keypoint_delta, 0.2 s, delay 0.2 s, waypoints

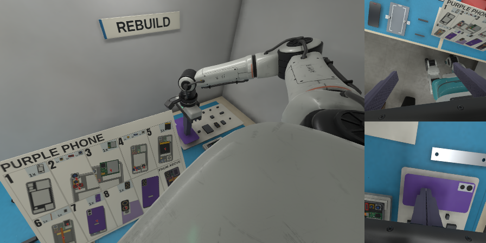R 22 525 477, 0 100 0, -47 0 88, 0. L -312 53 -57, 0 100 0, 63 0 78, 128. Base. Head -51 44. Camera 562, 0 69 72, 100 0 0

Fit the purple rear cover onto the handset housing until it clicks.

R552475459499500500499500500 L500500500 B500500500 E502499
